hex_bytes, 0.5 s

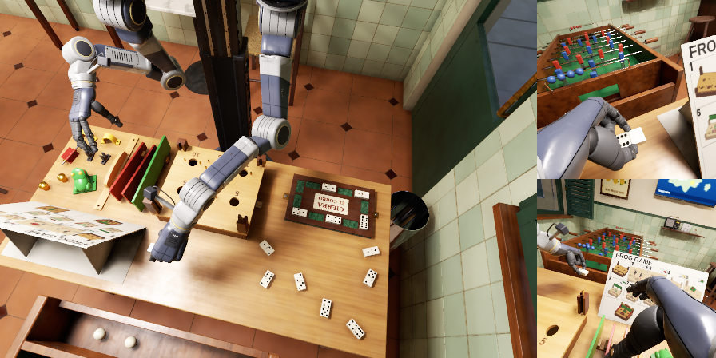R -457 735 542, 38 86 -33, -31 -22 -92, 96, tips 15 -12 123, 21 106 124, 4 106 125, -13 107 122, -28 104 102. L -291 852 241, -45 89 12, 25 0 97, 10, tips 15 -29 124, 16 -64 125, 6 -45 63, -10 -42 56, -22 -42 51. Base. Camera 1789, 2 88 48, 100 -2 0

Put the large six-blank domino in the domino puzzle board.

8187FC8068017F87FE0008008008008008008008008008008008008008008008007EF8037F5800800800FFF800800800800800800800800800800800800800800800910E02800
